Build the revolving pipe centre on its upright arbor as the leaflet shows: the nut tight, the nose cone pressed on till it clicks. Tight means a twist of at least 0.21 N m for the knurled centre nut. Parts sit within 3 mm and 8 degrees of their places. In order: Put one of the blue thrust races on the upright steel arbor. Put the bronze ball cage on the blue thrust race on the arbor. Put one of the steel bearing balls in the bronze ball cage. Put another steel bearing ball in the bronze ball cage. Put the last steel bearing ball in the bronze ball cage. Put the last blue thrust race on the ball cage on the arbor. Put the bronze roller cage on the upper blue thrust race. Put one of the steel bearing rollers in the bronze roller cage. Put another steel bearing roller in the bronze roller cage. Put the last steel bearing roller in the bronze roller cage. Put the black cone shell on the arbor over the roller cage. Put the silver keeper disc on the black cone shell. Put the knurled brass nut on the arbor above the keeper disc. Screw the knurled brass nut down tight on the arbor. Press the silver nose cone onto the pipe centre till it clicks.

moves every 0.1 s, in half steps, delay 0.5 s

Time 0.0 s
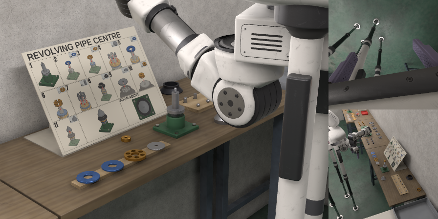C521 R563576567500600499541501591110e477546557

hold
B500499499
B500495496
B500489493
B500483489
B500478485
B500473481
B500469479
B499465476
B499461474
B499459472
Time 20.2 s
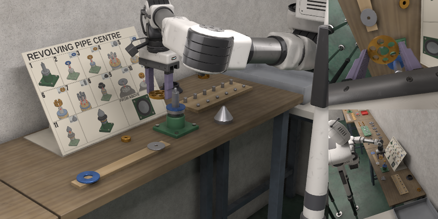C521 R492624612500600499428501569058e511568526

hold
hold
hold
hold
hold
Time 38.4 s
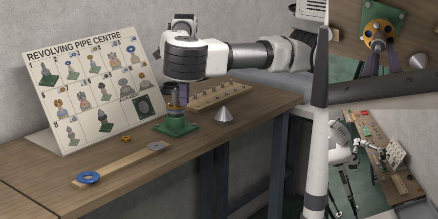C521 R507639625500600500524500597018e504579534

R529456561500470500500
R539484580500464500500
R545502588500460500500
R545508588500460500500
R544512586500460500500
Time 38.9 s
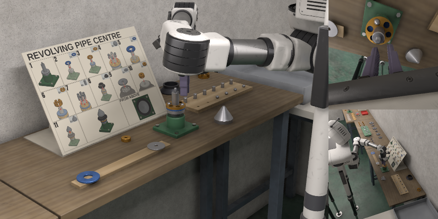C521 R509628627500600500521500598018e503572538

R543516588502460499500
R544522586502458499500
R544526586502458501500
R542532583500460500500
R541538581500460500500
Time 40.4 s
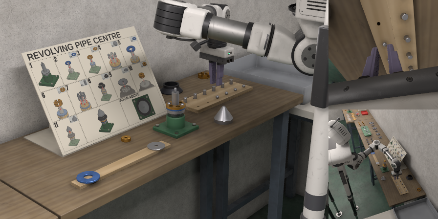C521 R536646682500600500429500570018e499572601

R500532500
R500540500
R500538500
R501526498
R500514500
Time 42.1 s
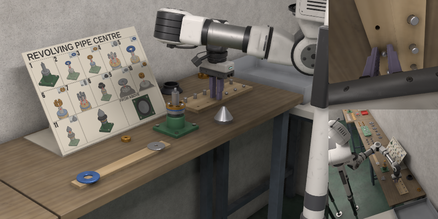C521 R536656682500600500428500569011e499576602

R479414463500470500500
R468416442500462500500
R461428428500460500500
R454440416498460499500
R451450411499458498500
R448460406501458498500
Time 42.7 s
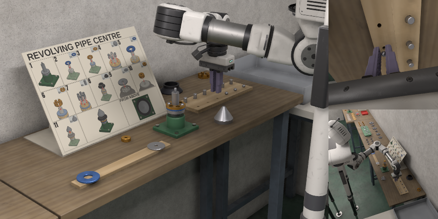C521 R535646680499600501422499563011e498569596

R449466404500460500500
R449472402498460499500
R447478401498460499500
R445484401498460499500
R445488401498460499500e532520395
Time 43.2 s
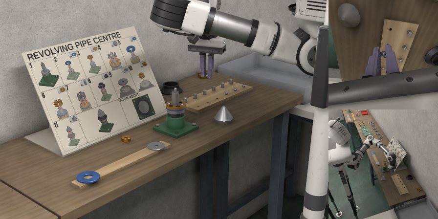C521 R524629660500600501405500531011e499559570

R450498408500462500500e527544406
R458512423500466500500e527536422
R471522447498474501500e519520451
R488524476498486501500e508510479
R497518495e499508496
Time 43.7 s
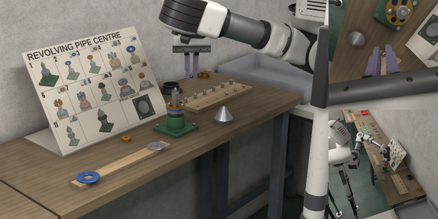C521 R510623634500600500400500495011e506557541

R500508500500500500500
hold
R500500500
hold
hold
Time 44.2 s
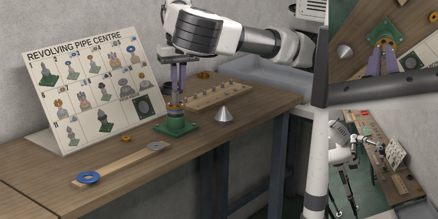C521 R503626620500600500404500473011e510562530

hold
R500522500
R502542501
R502552501
R500548500
R500534500
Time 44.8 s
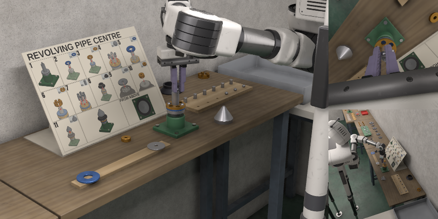C521 R503627620500600500404500473011e510563530

R502520501
hold
R500502500
hold
hold
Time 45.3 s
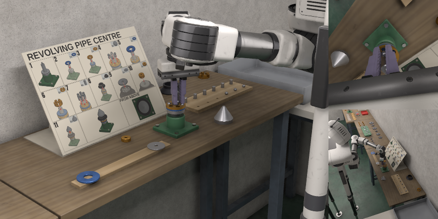C521 R503638620500600500404500473011e508568530

R500500500500500500514
R500500500500500500507
hold
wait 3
R500484500
R500454500
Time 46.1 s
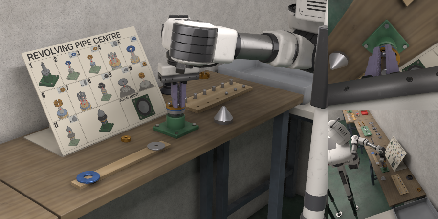C521 R503639620500600500404500473014e508568530

R505432512
R519428532
R534446559
R549472583
R557494598
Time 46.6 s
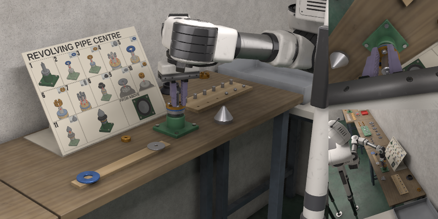C521 R503637620500600500404500473018e508568530

R560504603
R560508603
R562512601
R560516601
R559520600
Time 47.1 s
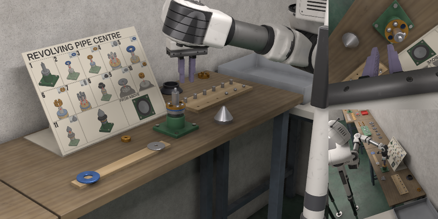C521 R512624636500600500404500473018e503559546

R559522600
R559526598
R558534596
R556544593
R550554584
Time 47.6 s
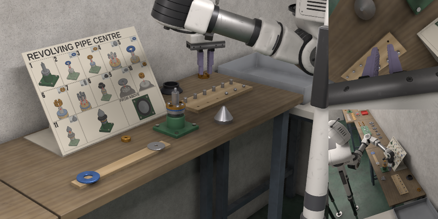C521 R528627662500600499404499473018e499558577

R540566568
R526562544
R511546520
R501526504
hold
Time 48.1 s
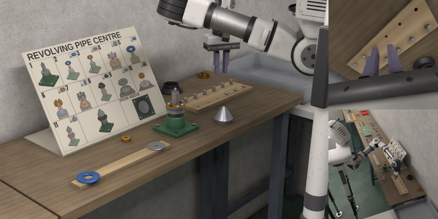C521 R543637687500600499404499473018e503563607

hold
hold
hold
hold
R499516504500500500504
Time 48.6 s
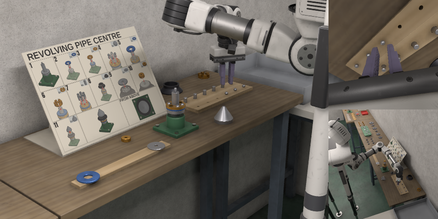C521 R546647693500600500404500473018e505569614

R500530506
R500540506
R501536504
R499526502
R500514500
R500506500
hold
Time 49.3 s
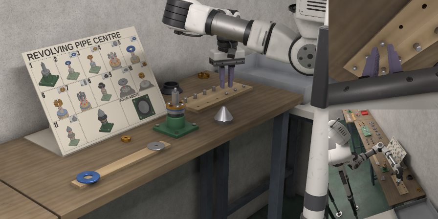C521 R546651693500600500404500473018e505571615

hold
hold
R500500500500500500486
hold
hold
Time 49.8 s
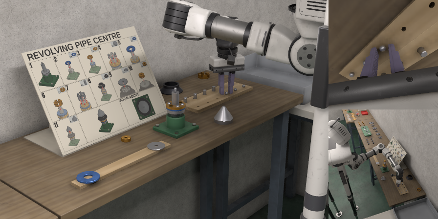C521 R546656694500600500404500473022e505574616

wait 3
R498484499
R497454497
R486428484
R471416461
R454420440
R445430428
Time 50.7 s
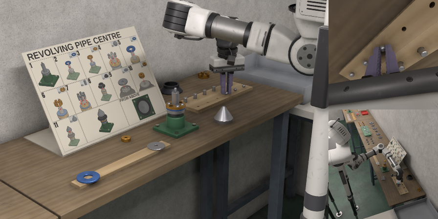C521 R546656694500600500404500473011e505573616

R437444417498498499500
R434454414
R433462410e486488387
R431468409e493492386
R429474409
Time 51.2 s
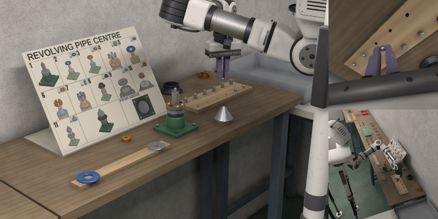C521 R541639687499600501404500473011e502564606

R429478409
R429482407
R429486407
R431494409
R437504417
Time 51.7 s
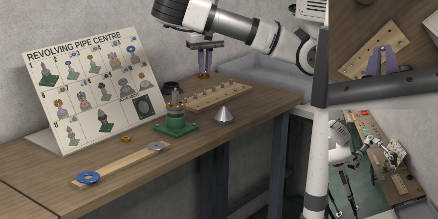C521 R522627662500600500404500472011e499558572

R454514438
R477522469
R493522494
hold
hold
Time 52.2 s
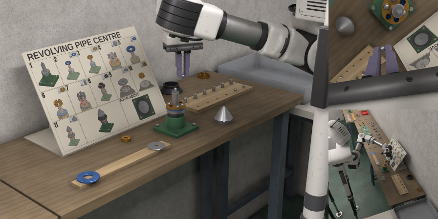C521 R504624639500600500404500472011e504559546

hold
hold
hold
R502522501
R502542499
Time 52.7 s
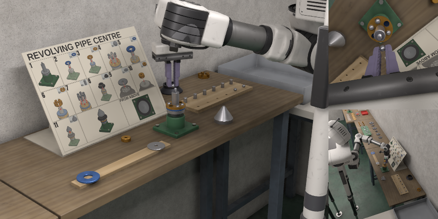C521 R499628633500600500404500472011e504561543

R502554501
R500548500
R500534500
R500520500
hold
hold
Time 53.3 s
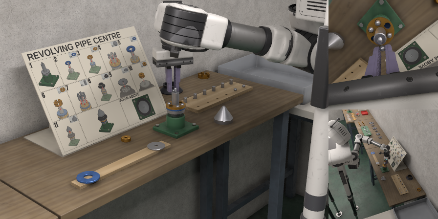C521 R499633633500600500404500472011e504562543

hold
R500500500500500500514
R500500500500500500507
hold
hold
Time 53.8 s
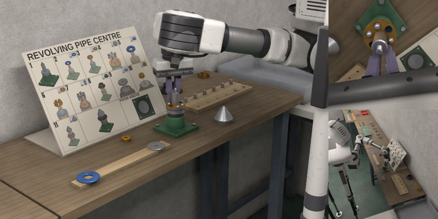C521 R499639633500600500404500472011e502566543

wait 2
R500484500
R500454500
R508432510500502500500
R522428526500506500500
R542444552500512500500
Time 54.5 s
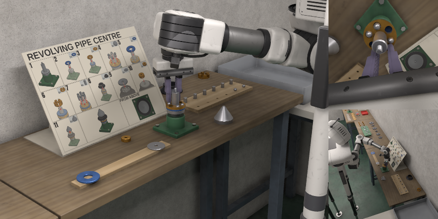C521 R499639633500600500404500472018e502566543

R559470573500516500500
R572492587500518500500
R575504592501518498500
R575508592501518498500
R576512590500518500500
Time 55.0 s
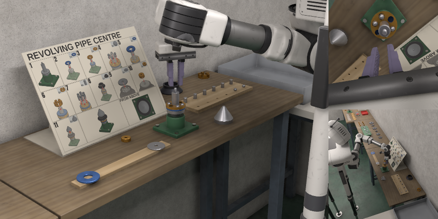C521 R504625638500600500403500476018e503559548

R576514590500520500500
R576518590500520500500e502518612
R574520590502520501500
R574526590502518501500
R572530589502518501500
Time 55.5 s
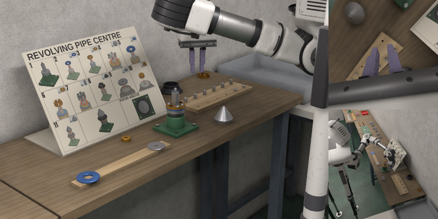C521 R523625661500600500400500492018e499558574

R572538587500518500500
R566550579500518500500
R558562569502518499500
R541562550502516499500
R521552524502510501500
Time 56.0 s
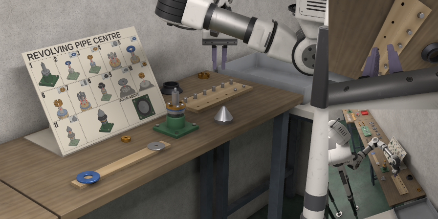C521 R542631684500600500400500509018e502562604

R506534508502506501500
R500516500
hold
hold
hold
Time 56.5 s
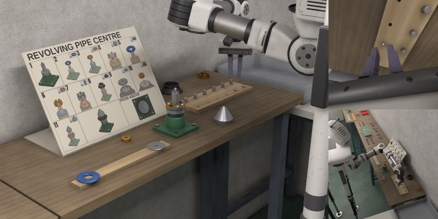C521 R555645700500600500403500523018e509571623

hold
R500516500500500500504
R499532502
R499540502
R500536500
R501526498
R500514500
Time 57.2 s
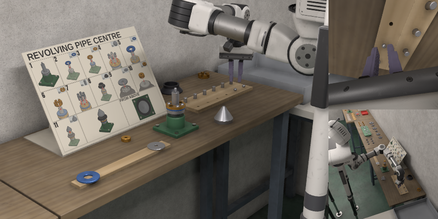C521 R555647700500600500403500524018e509573623

R500506500
hold
hold
hold
R500500500500500500486
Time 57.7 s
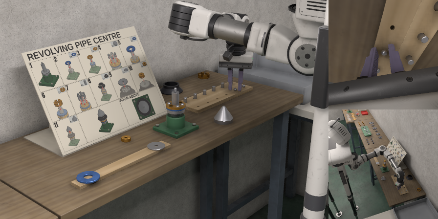C521 R555656700500600500403500524022e509577624

hold
hold
hold
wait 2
R501484498
R497456495500502500500
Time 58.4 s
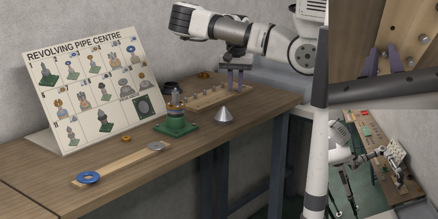C521 R555656700500600500403500524011e509577624

R484430481500508500500
R467420458500512500500
R450424437498514499500
R442436423498516499500
R435450415498516499500
R433458410500516500500
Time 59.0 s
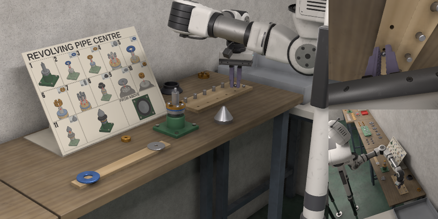C521 R554648698500600501404500527011e508572621

R433464408498516499500
R431470408498518499500
R431474408498518499500e489500385
R429478407500516500500
R429480407499516502500
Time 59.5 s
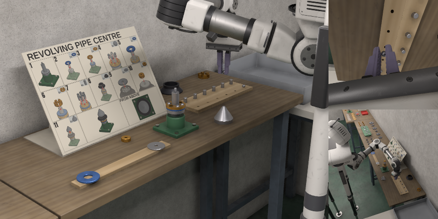C521 R539633679500600501408500540011e500563597

R429482407498516501500
R430486405498516499500
R430488405500516500500
R430492405500516500500
R430496405498516499500
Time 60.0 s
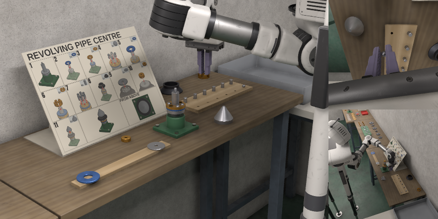C521 R521626655500600501415500553011e498563566

R439506418498514501500
R456520441499512502500
R474526466
R489518487
R497508497
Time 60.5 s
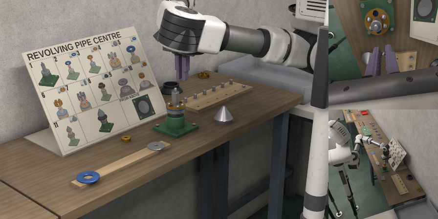C521 R505623633500600501423500564011e502565544

hold
hold
hold
R501522502
R502542501
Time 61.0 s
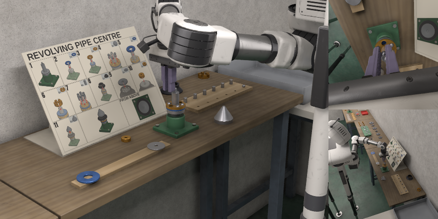C521 R496627622500600500428500569011e507569531

R502552501500502500500
R500548500
R500534500
R500520500
hold
hold
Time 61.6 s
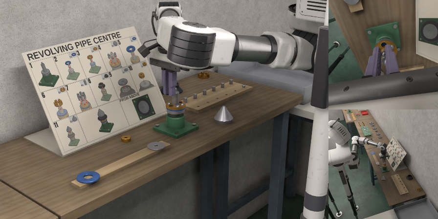C521 R496633622500600500428500569011e507572531

hold
R500500500500500500515
R500500500500500500507
hold
hold
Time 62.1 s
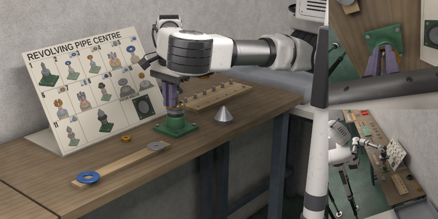C521 R496639622500600500428500570011e506575531

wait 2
R500484500
R500456500
R508434510
R522428528
R540444554
